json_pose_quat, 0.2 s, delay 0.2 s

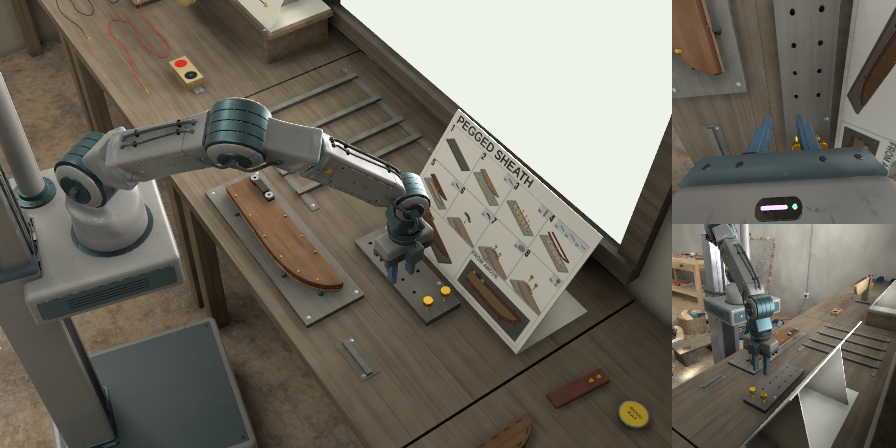R 583 -277 879, 0 0 -100, 98 22 0, 34. Base. Camera 106 -1191 2190, 23 62 -75, 94 -35 -1
{"arm": {"position": [0.583, -0.277, 0.879], "rotation": [0.000, -0.626, -0.780, 0.001], "gripper": 0.034}, "base": [0.000, 0.000, 0.000]}

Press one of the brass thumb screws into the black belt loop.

{"arm": {"position": [0.615, -0.339, 0.874], "rotation": [-0.001, -0.625, -0.781, 0.002]}}
